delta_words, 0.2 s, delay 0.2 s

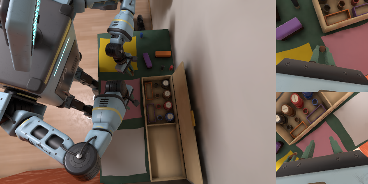R -42 886 187, 24 97 -10, -37 0 -93, 50. L -42 970 395, 37 91 -20, -46 -1 -89, 19. Base. Camera 1039, 0 96 27, 100 0 0

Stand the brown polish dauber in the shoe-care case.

R right 0 L right 27 up 44 near 23 tipaway 1 close 10 B500500500
